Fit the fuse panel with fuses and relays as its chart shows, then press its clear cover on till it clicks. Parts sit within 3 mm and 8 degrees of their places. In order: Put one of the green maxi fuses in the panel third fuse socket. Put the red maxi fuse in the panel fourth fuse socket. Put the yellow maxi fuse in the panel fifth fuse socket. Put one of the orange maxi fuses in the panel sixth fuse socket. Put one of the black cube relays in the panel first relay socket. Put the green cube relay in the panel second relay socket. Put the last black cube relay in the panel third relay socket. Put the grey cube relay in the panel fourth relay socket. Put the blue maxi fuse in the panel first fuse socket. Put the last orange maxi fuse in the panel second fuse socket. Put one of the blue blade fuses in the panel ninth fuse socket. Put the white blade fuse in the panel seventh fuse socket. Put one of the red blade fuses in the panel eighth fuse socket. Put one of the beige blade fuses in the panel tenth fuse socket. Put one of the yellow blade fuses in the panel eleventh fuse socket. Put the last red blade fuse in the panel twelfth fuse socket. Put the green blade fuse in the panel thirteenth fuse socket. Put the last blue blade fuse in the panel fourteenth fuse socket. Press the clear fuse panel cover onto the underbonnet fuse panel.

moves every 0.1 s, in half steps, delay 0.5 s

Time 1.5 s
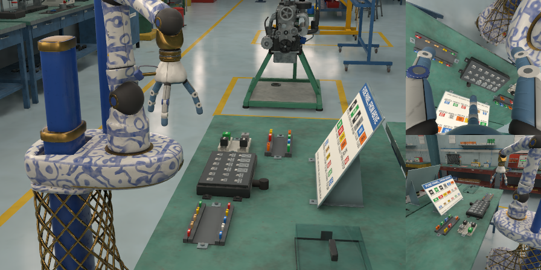C519 R477616633499600500519500598142t500418647i571541647m429541647e432537699

R546510541500528500500t500503499i498499499m502499499
R550512544500530498500t500503500i497498500m503498500
R550512544502530498500t500504500i496497500m504497500
R550512544502530498500i496498500m504498500
R550514544500530498500t500505500i496498500m504498500
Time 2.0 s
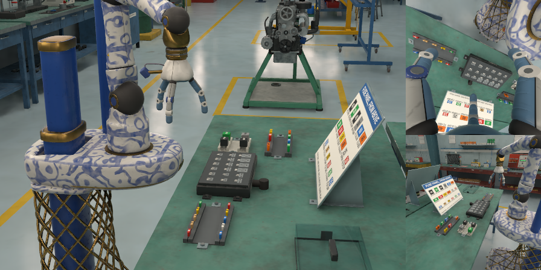C519 R483616639499600500531500595136t500424647i566538647m434538647e432537699

R549514546500530500500t500508500i496498500m504498500
R549514546502530500500t500504500i496498500m504498500
R550514544502530498500t500506500i496498500m504498500
R548516543500530498500t500503500i496498500m504498500
R548514543500530498500t500507500i496497500m504498500
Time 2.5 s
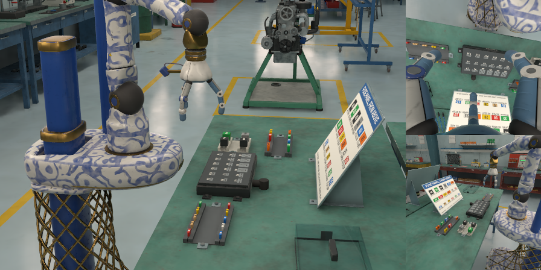C519 R496619651499600500556501583124t500430647i560535647m440535647e434537699

R550514544502530498500t500503500i496497500m504497500
R550514542502530498500t500506500i496497500m504497500
R548516543500530498500t500502500i496498500m504497500
R548516543500530498500t500507500i496498500m504498500
R548516543500530498500t500507500i496498500m504498500
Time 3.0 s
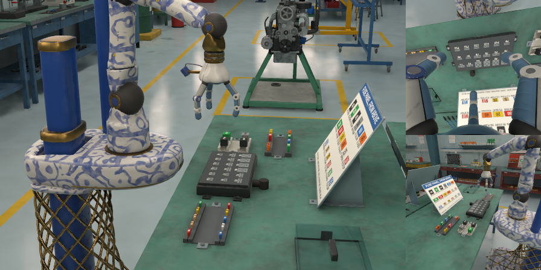C519 R509623663499600500577501564109t500439647i554532647m446532647e440537696

R548516543502530500500t500507500i496498500m504498500
R549514546502530500500t500506500i494496500m506496500
R550516544500530498500t500505500i496497500m504497500
R548516543500530498500t500504500i496497500m504498500
R548516543502530498500t500504500i496498500m504498500
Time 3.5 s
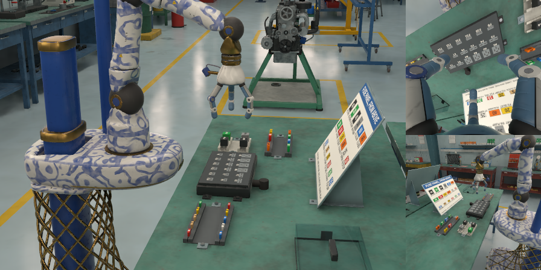C519 R523628674500600500592500539094t500447647i549528647m451528647e449538692

R548516543502530498500t500505500i496498500m506497500
R548516543500530500500t500505500i496498500
R548516543500530500500t500505500i494497500m504498500
R548518543500530498500t500505500i496498500m504497500
R548518543500530498500t500505500i494497500m504497500
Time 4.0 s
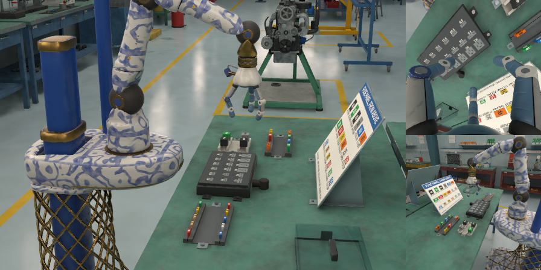C519 R536632686499600500599501512079t500455647i542524647m458524647e460540689

R548516543500530498500t500505500m504497500
R548516543500530498500t500505500i494496500m505498500
R548518543500530498500t500504500m505498500
R548518543502530500500t500505500i495497500m505498500
R548518541502530500500t500504500i495497500m505497500e549532511
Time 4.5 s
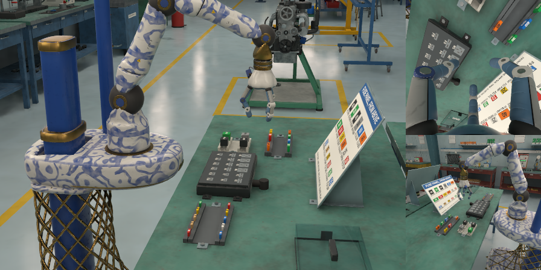C519 R549636698499600500599500484064t500463647i536521647m464520647e474545690

R546518543500530498500t500505500i495497500m504497500e546532514
R546520543500528498500t500504500i495497500m505497500
R544520541500528498500t500505500i495497500m505497500
R540520533500524498500t500505500i495497500m505497500
R529518527500520498500t500505500i495497500m505497500
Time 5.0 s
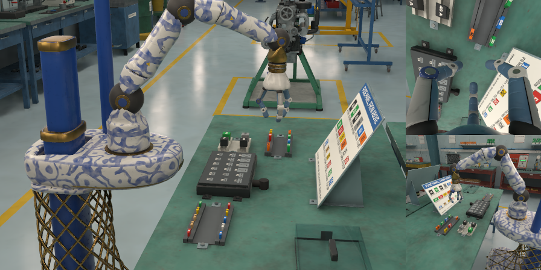C519 R562641709499600500590501457048t500471647i528516647m471517647e487553693

R517516516500512498500t500504500i495497500m505497500
R506514508500506500500t500504500i495497500m505497500
R502510500t500503500i496498500m505497500
R502508500t500505498i493496497m506496497
R500506500500500498500t500510496i487493494m512493494
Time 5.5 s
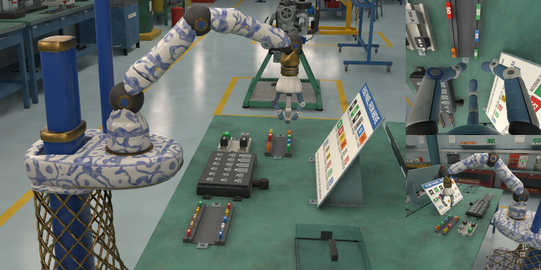C519 R573646719500600500577500436031t500478647i521512647m478513647e497562699

Rt500499500i500500501m501500500
Rt500496502
Ri506504503m495503503
hold
hold
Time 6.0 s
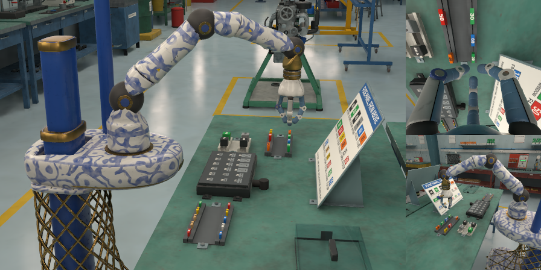C519 R574649720500600500575500434011t500486645i511506644m488507644e499563700

R498508498
R499518494
R500532492
R498542489
R496546489500498500500
R498544489
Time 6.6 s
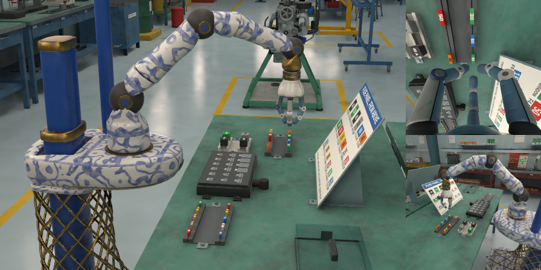C519 R574649720500600500575500434019t500482647i515509647m485509646e499563699

R498534491
R499522496
R498512498
R500508500
R500504500
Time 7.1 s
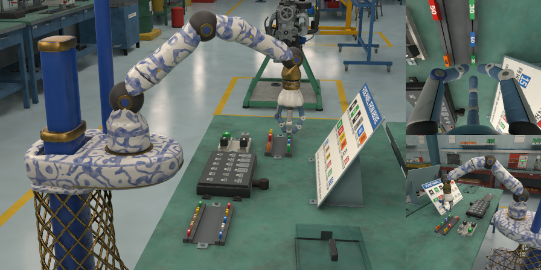C519 R573659718500600500576500435019t500482647i515509647m485509646e501566699

R500502500
hold
hold
hold
R500512502
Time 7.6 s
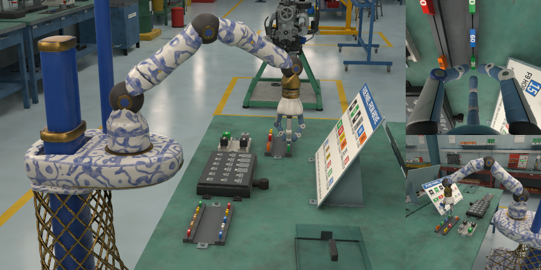C519 R573664717500600500576500435019t500482647i515509647m485509646e502567698

R500524502500502500500
R500528502
R500524500500502500500
R500516500
R500508500t500502500i498499500m501499500
R498502498t500504498i495497497m504498498
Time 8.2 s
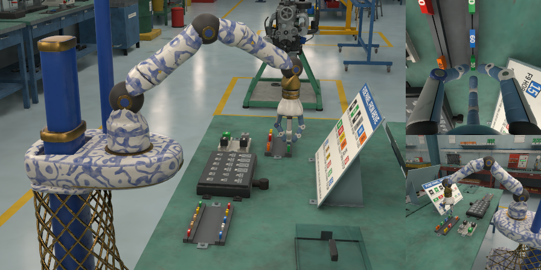C519 R573666717500600500576500435019t500482647i515509647m485509646e503568699

R499500496t500502500i499499500m501499500
Rt500503499i496497498m504498498
Rt500506497i492495496m508495496
Rt500501500i499500500m501500500
Rt500504499i495497498m504498499
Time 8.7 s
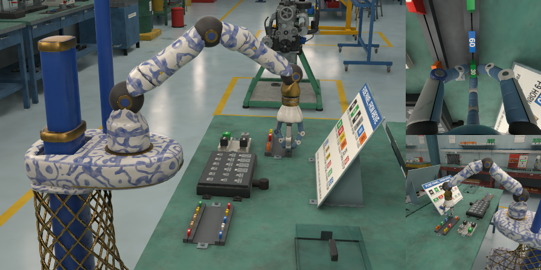C519 R573671717500600500575500434017t500483647i514509647m486508646e504569699

Rt500509496i490494494m510494495
Rt500511495i487492492m513492492
R500498500t500511494i487492492m513493492
R500492500
R498482498m512493493
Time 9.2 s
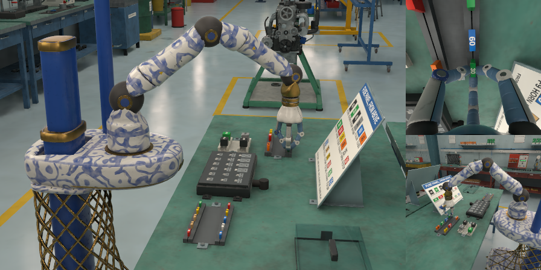C519 R573671717500600500575500434010t500486646i511506645m489506645e504569699

R491466494t500510495
R480454489
R454456477
R428464463500498500500
R410472453
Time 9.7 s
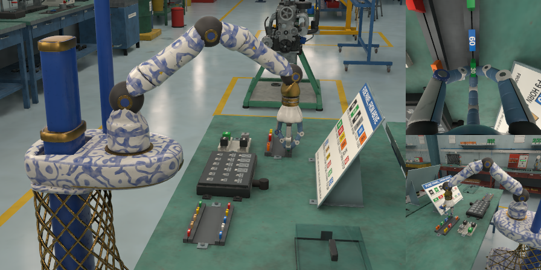C519 R573670717500600500575500434006t500488645i509506645m491505644e504568699

R405478450
R401484449
R399488449
R401490447
R405494448499498504500
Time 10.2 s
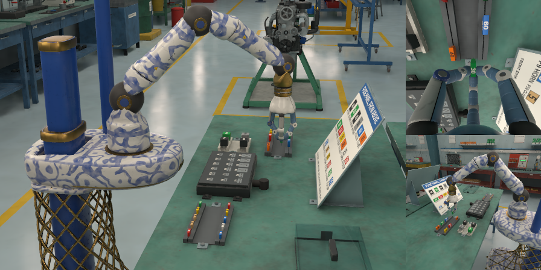C519 R561660711501600500576499435006t500488645i509506645m491505644e490555695

R417498457
R434504465
R458510478500500502500
R478516489
R493514496
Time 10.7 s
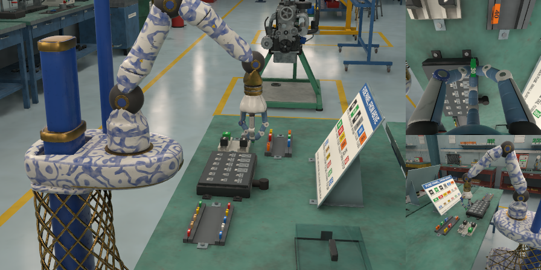C519 R535656697501600501576499435006t500488645i509506645m491505644e469543691

R498510498i488491492m512494493
hold
R500502500
hold
hold
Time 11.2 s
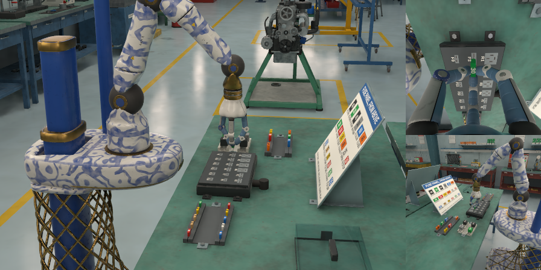C519 R522659690500600500576500435006t500488645i509506645m491505644e463541691

hold
R503508503
R507514506
R505516503
R500512498
R498510498
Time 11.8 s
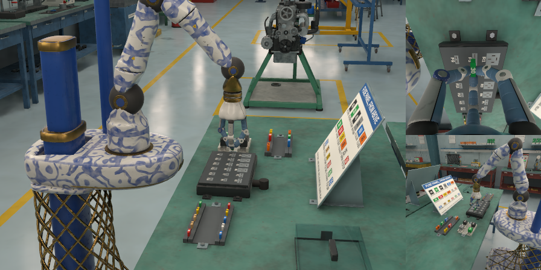C519 R522660690500600500576500435006t500488645i510506645m491505644e464541691

R500508500
R500506500
hold
hold
R500510502t500513493i485489490m515491490
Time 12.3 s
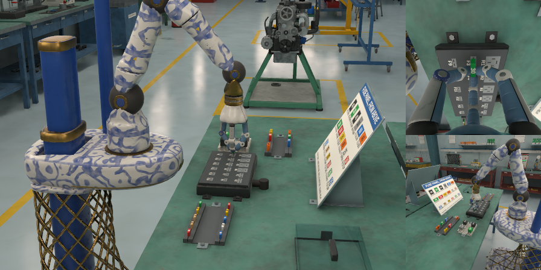C519 R523663691500600500576500435006t500488645i509506645m491505644e467542690

R500516502t500521487i476484481m524486481
R500520502t500522486i474483479m526485479
R500524502i474483479
R500522502
Ri474484479
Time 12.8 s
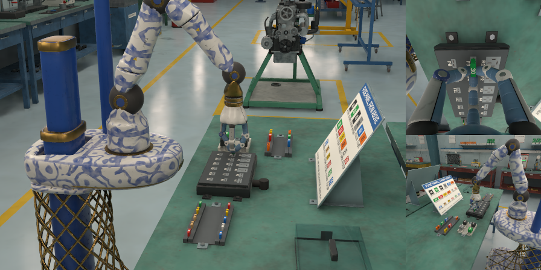C519 R523664691500600500576500435006t500489645i509505644m491505644e468543690

hold
hold
R500506502t500511494i486491491m514492491
R500500502t500499500i499500500m501500500
R500498502i501500500m499500500
R500496502t500499500i501500500m499500500
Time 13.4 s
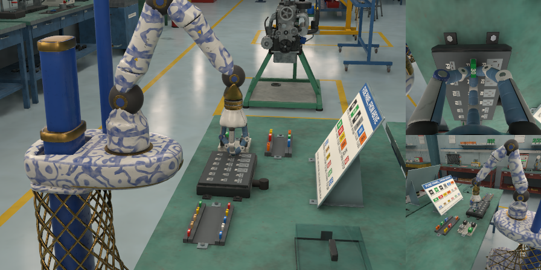C519 R523666691500600500576500435004t500490644i509506644m492505643e469543690

R500486500t500499499i501500499m499500499
R502474502
R509462514t500499499m500500499
R520458529t500499500i502501500m499501500
R535468553t500497502i503502502m496502502
R549482574t500496503i504501503m496502503
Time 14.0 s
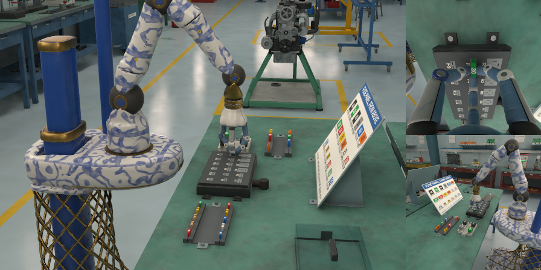C519 R523665691500600500576500435010t500487645i511508645m489507644e468543690

R557496584t500499501i500499500m500500501
R557502584t500498501i502500501m498501501e554522514
R557504584t500499501e556526517
R557506584t500499501
R557510584
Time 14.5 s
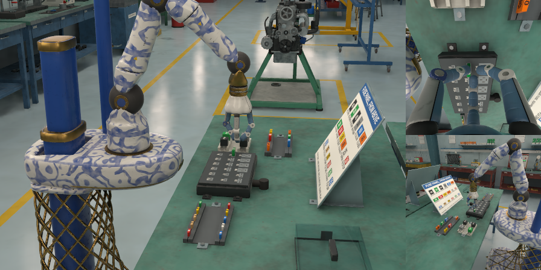C519 R530656702500600500576500435016t500484646i514509646m487508645e468543693

R555510584
R555512582
R554514580
R546516570
R535516553
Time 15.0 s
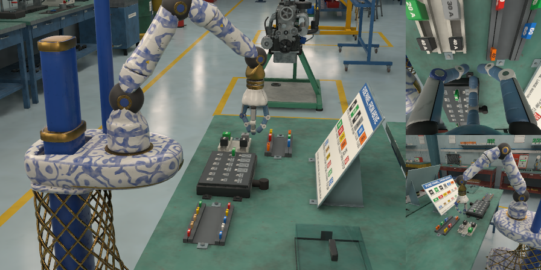C519 R546657724499600499576500435019t500482647i515508646m485509646e483550699

R522516531
R511518515
R505514505
R502510500
hold
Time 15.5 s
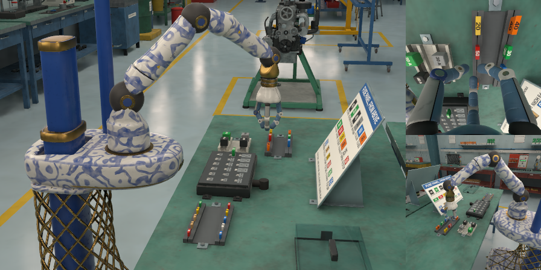C519 R559661744499600499576500435019t500482647i515508646m485509646e496561709

R500502498
hold
hold
hold
R498512500
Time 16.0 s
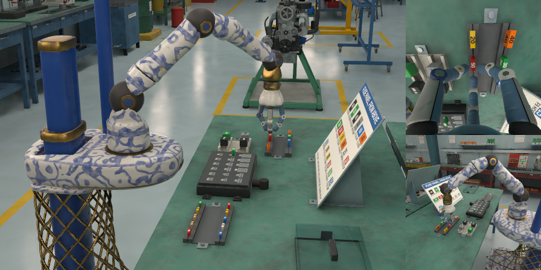C519 R560664746500600500576500435019t500482647i515508646m485509646e498564711

R498524498
R498528498
R500526500
R500518500
R500508500t500502499i498499500m502499500
Rt500503499i497499499m503498499
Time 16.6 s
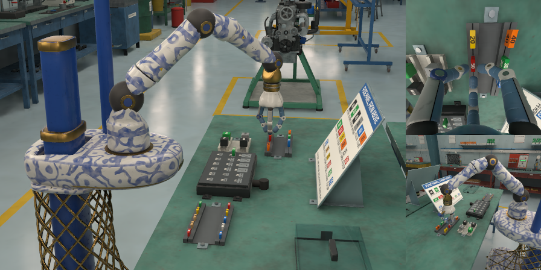C519 R560667745500600500576500435019t500482647i515508646m485509646e499565711

R498500498t500507497i492496496m508496496
Rt500503500i497498500m503498500
Rt500503501i498499501
Rt500501500i499499500m501499500
Rt500506497i492495495m508496495
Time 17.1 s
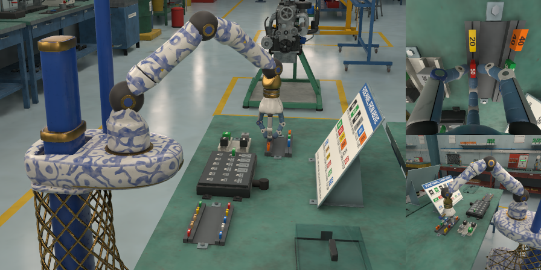C519 R560671745500600500576500435016t500484646i514508646m486508646e500566711

Rt500510494i486492491m513492491
Rm512493492
R500498500i488493492
R500492500m510494494
R498482498
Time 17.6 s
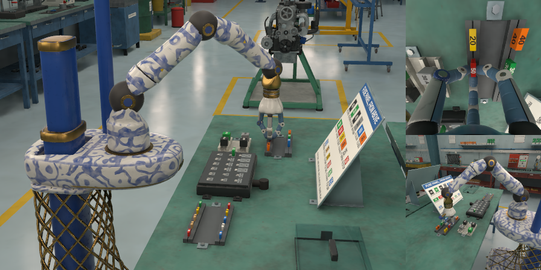C519 R560671745500600500576500435008t500487646i510506646m490506645e500566711

R495466493i489493493
R491454484
R476450460
R461456436
R452462420
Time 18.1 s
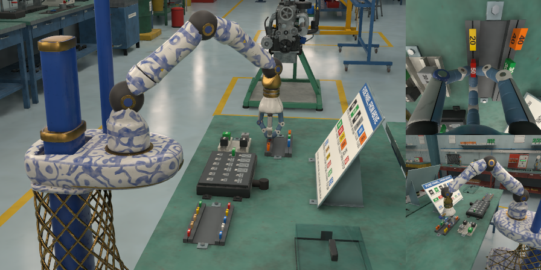C519 R560669745500600500576500435006t500488645i509506645m491505644e499565711

R448470413
R446476410
R445480408
R445482406
R443484405
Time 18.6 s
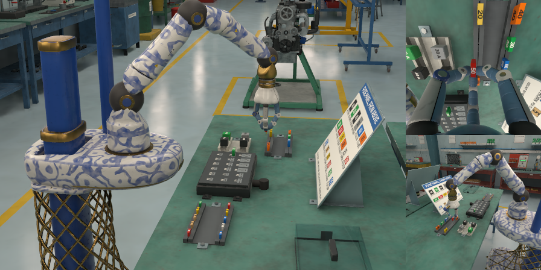C519 R553658733501600500576500435006t500488645i509506645m491505644e489554703

R443488407
R443492407
R445498408i490492493m510495494
R448504411
R457518427
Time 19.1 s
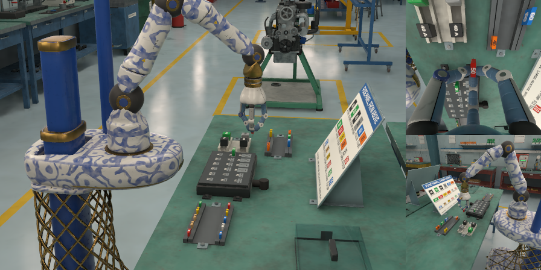C519 R538653708501600501576500435006t500488645i509506645m491505644e472544694

R469530448
R484534472
R494528488
R498518498498500500500
R500510500
